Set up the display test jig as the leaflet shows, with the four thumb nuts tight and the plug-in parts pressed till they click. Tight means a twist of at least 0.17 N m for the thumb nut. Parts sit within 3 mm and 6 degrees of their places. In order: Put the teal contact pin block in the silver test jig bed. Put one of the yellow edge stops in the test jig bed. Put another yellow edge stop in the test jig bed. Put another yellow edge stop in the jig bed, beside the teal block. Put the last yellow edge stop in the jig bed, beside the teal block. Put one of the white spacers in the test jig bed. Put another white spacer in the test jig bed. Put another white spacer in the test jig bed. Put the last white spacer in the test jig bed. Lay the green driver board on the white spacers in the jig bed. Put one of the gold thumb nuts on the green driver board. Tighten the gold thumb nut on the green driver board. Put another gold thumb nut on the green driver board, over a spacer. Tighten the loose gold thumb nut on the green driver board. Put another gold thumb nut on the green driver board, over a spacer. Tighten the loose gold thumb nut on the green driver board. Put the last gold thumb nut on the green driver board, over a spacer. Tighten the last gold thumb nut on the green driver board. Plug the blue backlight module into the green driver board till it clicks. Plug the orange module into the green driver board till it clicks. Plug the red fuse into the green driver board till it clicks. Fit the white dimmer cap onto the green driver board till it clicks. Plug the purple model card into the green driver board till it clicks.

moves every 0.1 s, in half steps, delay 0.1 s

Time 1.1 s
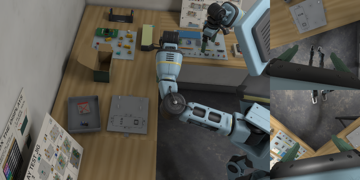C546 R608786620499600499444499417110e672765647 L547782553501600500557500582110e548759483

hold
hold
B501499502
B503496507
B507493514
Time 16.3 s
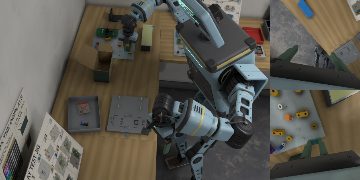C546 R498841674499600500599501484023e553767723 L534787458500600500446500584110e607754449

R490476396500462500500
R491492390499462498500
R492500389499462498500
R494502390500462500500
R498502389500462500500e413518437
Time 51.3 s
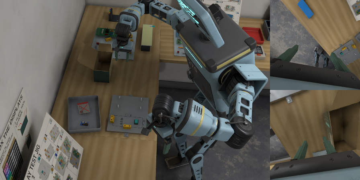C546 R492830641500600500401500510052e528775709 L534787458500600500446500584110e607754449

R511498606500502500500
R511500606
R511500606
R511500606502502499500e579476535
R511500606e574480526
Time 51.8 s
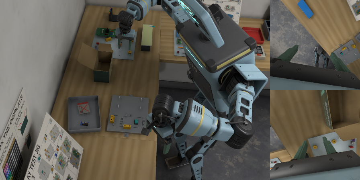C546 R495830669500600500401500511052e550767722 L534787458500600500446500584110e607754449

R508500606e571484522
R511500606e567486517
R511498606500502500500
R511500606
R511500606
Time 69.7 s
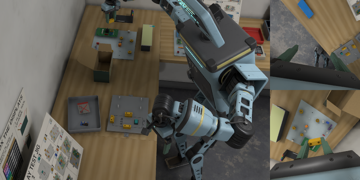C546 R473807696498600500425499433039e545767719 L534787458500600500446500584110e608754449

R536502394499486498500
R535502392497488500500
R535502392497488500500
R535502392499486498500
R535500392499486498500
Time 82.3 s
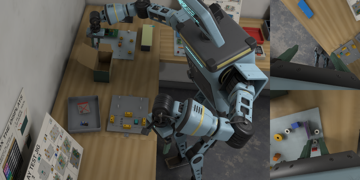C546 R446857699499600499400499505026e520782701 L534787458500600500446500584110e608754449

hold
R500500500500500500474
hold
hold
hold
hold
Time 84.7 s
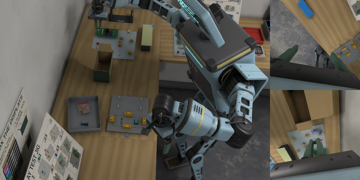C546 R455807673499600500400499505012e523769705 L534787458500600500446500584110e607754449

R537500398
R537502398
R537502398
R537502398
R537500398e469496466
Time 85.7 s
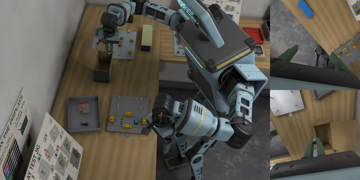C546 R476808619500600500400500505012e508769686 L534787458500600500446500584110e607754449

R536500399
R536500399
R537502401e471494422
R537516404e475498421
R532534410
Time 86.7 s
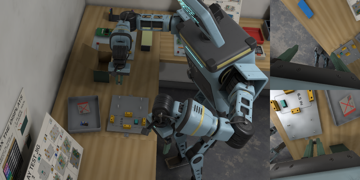C546 R489831582500600500400500505012e498780658 L534787458500600500446500584110e608754449

R500584500
R500564500
R501546502
R500524500
hold
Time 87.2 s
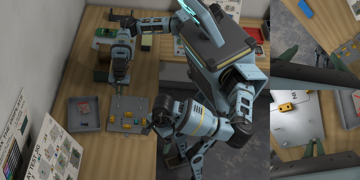C546 R489847582500600500400500505012e500788658 L534787458500600500446500584110e608754449

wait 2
R501500502
R503502503
R504506502
R504506502
R503506500
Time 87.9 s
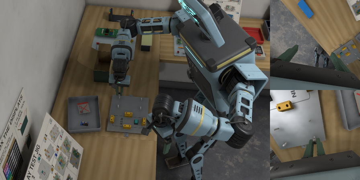C546 R490848582500600500400500505012e500788658 L534787458500600500446500584110e608754449

R503508500
R502510499
R500512500
R500512500e500498500
R500512500
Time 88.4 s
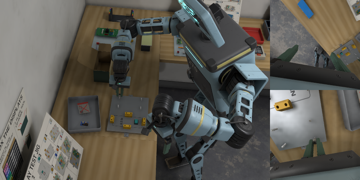C546 R490851583500600500400500505012e500789658 L534787458500600500446500584110e608754449

R500510500
R500510500
R500510500
R500510500
R500512500
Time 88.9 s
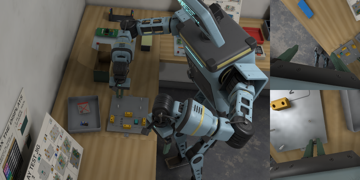C546 R490853582500600500400500505012e500790658 L534787458500600500446500584110e608754449

R500512500
R500510500
R500510500
R500510500
R500514500
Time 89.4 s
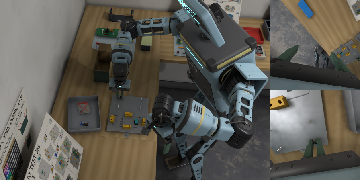C546 R490855582499600500400499505012e501791658 L534786458500600500446500584110e608754449

R501516502
R500500500
hold
hold
hold
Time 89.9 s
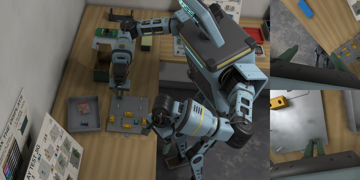C546 R490855582500600500400500505012e501791658 L534787458500600500446500584110e608754449

hold
hold
R500500500500500500510
R500500500500500500509
hold
hold
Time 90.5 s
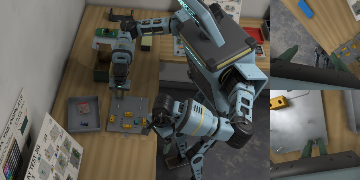C546 R490855582500600500400500505021e501791658 L534787458500600500446500584110e608754449

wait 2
R500496500
R501476502500502500500
R500452506500506500500
R497432518500516500500
R498426538500524500505
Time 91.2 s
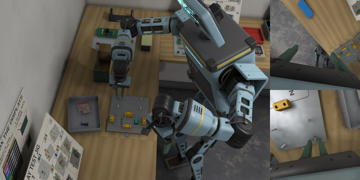C546 R490846584499600500401499511021e500787660 L534787458500600500446500584110e608754449

R496438566500530500500
R497460589500532500500
R496482600500534500500
R497494605502534499500
R495500606502532499500
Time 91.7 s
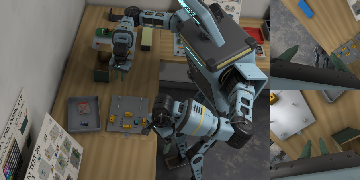C546 R489836607499600500408499539026e507781682 L534787458500600500446500584110e608754449

R494500605500532500500e552480587
R497502605500532500500
R497500605500532500500
R497502608502532499500
R495500606500532500500
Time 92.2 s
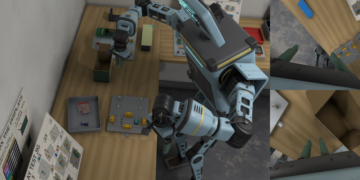C546 R488837636499600500424500565026e523777704 L534787458500600500446500584110e608754449

R495500606500534500500
R495500606500534500500
R495500606500532500500
R497500605500532500500
R495500606502532499500
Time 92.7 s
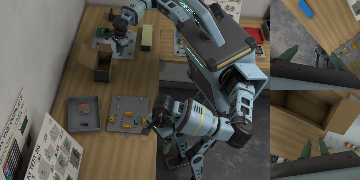C546 R487837664499600499447500585026e541771718 L534787458500600500446500584110e608754449

R495500606502532499500
R497500605500532500500
R497500605500534500500e548492520
R497500605500534500500e544494515
R494502605501532502500
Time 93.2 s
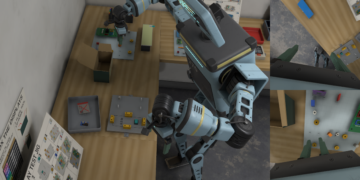C546 R485837692500600499476501597026e554767723 L534787458500600500446500584110e608754449

R497514605502532499500
R496528595500532500500
R497546571500528500500
R498556544501522502500
R501554520501514502500
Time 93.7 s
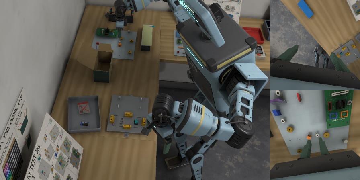C546 R484846714500600499502501600026e556766724 L534787458500600500446500584110e608754449

R502542506
R500522500500502500500
hold
hold
R500502500
R499512498
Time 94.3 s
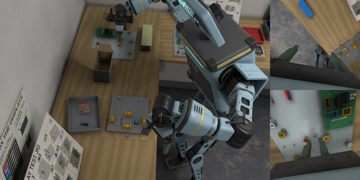C546 R484851714499600499505501600026e555766723 L534787458500600500446500584110e608754449

R500524497
R499528498501500502500
R500524500
R500514500
hold
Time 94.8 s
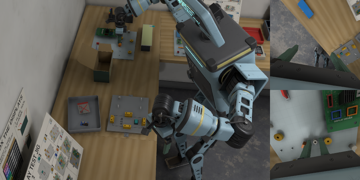C546 R484857714499600500505500600026e553767723 L534787458500600500446500584110e608754449

hold
R500500500500500500474
hold
hold
hold
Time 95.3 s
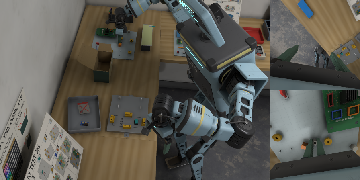C546 R484857714499600500505500600012e553767723 L534787458500600500446500584110e608754449

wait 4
R500476500
R500452494
R503434479e525496508
R505428456
R507444431
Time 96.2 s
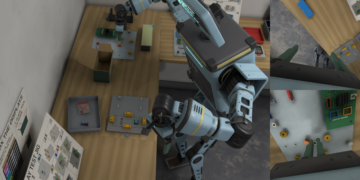C546 R485847711498600500505500600012e557766724 L534787458500600500446500584110e608754449

R510466410
R512486396
R513496392
R513500395
R513502395
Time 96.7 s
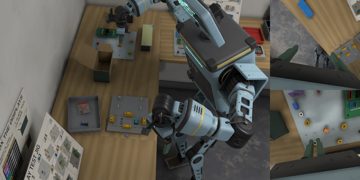C546 R488840686499600500505500600012e552767722 L534787458500600500446500584110e608754449

R512500393
R515500393
R515500393
R513502395
R512500393
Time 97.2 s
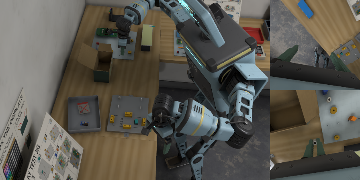C546 R492840657499600500505500600012e537773715 L534787458500600500446500584110e608754449

R513500395e429520450
R516500395
R518498394
R524500396
R530500399
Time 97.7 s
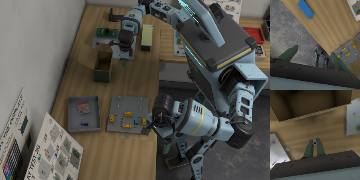C546 R496840629499600500505500600012e519779699 L534787458500600500446500584110e608754449

R537500401
R544500403e446518417
R551500405e451514413
R552500406
R553500408499498498500
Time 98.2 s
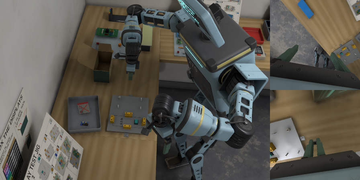C546 R508840603499600500505500600012e505784677 L534787458500600500446500584110e608754449

R553504411
R548512420
R540522435
R525530458
R512532480498500501500
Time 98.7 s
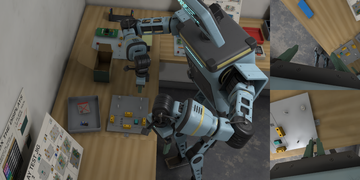C546 R520843582500600500504500600012e500791655 L534787458500600500446500584110e608754449

R503520495
R502508499
hold
R500500500
hold
R500502500
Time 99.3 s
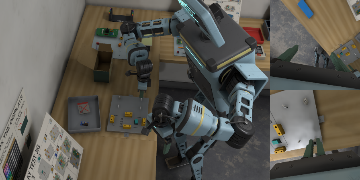C546 R521847581499600500504500600012e501793655 L534787458500600500446500584110e608754449

R500504500
R500506500
R500506500e499494498
R500508500
R502510499
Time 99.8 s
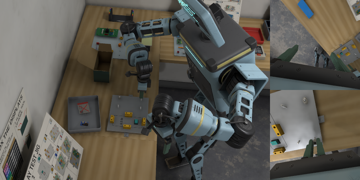C546 R520848580499600500505500600012e501792654 L534787458500600500446500584110e608754449

R503512500
R500510500
R498510501
R500512500
R500512500
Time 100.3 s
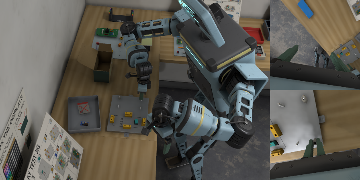C546 R521851581499600500504500600012e501794655 L534787458500600500446500584110e608754449

R500512500
R500510500
R500510500
R500512500
R500512500
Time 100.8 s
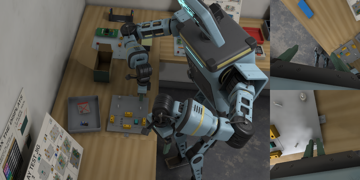C546 R521855581499600500504500600012e502795655 L534787458500600500446500584110e608754449

R500510500
R500510500
R500512500
R500516500
R500500500
